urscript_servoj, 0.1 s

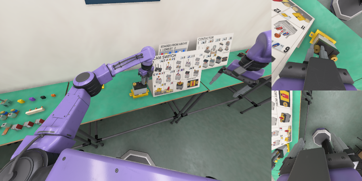R joints 148 60 46 97 76 119 -153, 479 -360 258, 0 0 -100, -64 -76 0, 94. L joints 90 9 96 59 -53 -118 -43, 595 23 121, 0 0 -100, -73 68 0, 22. Torso joints 725. Base. Camera 124 12 586, 63 10 -77, 16 -99 0
servoj([2.5860, 1.0538, 0.7976, 1.6890, 1.3238, 2.0691, -2.6669]) # right
rq_move(0) # right
servoj([1.5791, 0.1529, 1.6835, 1.0362, -0.9293, -2.0565, -0.7446]) # left
rq_move(195) # left
set_torso([0.725])
set_base([0.000, 0.000, 0.0000])

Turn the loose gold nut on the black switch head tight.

servoj([2.5847, 1.0525, 0.7978, 1.6872, 1.3245, 2.0686, -2.6674]) # right
servoj([1.5762, 0.1508, 1.6863, 1.0321, -0.9336, -2.0569, -0.7638]) # left
rq_move(154) # left
